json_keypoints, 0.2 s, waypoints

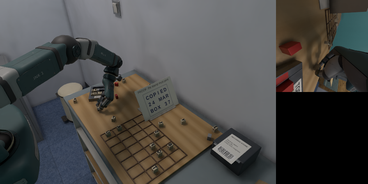R 446 277 35, -68 20 -71, -20 -98 -8, 9, tips 15 29 124, 15 61 126, 7 44 72. Base. Camera 207 -482 655, 43 69 -58, 82 -57 -6
{"arm": {"points": [527.4, 252.7, 119.9, 448.9, 290.8, 36.4, 443.1, 262.6, 33.9], "thumb": [14.9, 28.5, 124.2], "index": [15.4, 61.0, 125.6], "middle": [6.6, 44.0, 72.5]}, "base": [0.0, 0.0, 0.000]}

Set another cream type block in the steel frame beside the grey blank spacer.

{"arm": {"points": [502.8, 246.9, 137.6, 450.6, 287.8, 36.8, 442.2, 263.5, 34.5], "thumb": [15.2, 30.6, 123.5], "index": [15.2, 59.1, 125.0], "middle": [6.6, 43.8, 72.3]}}
